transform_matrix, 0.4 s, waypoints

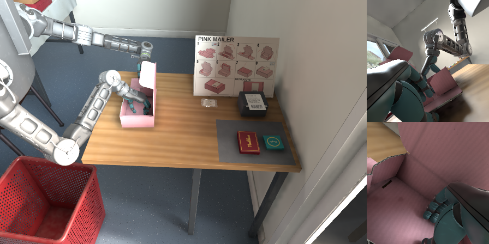R 489 7 17, 2 1 -100, 99 -13 2, 32, tips 6 23 123, 21 69 125, 4 72 125, -12 73 122. L 518 243 29, -13 -71 -69, 11 69 -72, 29, tips 16 -25 124, 21 -69 126, 4 -69 126, -12 -70 121. Base. Camera 489 -960 861, 16 70 -70, 98 -20 2
right matrix: 0.134 0.991 0.018 0.489 0.991 -0.134 0.006 0.007 0.008 0.018 -1.000 0.017; gripper: 0.032; thumb: 0.006 0.023 0.123; index: 0.021 0.069 0.125; middle: 0.004 0.072 0.125; ring: -0.012 0.073 0.122
left matrix: -0.986 0.109 -0.125 0.518 0.166 0.685 -0.709 0.243 0.008 -0.720 -0.694 0.029; gripper: 0.029; thumb: 0.016 -0.025 0.124; index: 0.021 -0.069 0.126; middle: 0.004 -0.069 0.126; ring: -0.012 -0.070 0.121
base: 0.000 0.000 0.000

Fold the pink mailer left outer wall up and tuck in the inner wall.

right matrix: 0.137 0.990 0.018 0.484 0.991 -0.137 -0.001 0.006 0.002 0.018 -1.000 -0.001; gripper: 0.034; thumb: 0.015 0.023 0.124; index: 0.021 0.071 0.126; middle: 0.004 0.071 0.125
left matrix: -0.986 0.109 -0.125 0.515 0.165 0.685 -0.709 0.241 0.008 -0.720 -0.694 0.028; gripper: 0.023; thumb: 0.015 -0.030 0.124; index: 0.021 -0.063 0.126; middle: 0.004 -0.063 0.126; ring: -0.012 -0.066 0.121
base: 0.000 0.000 -0.001
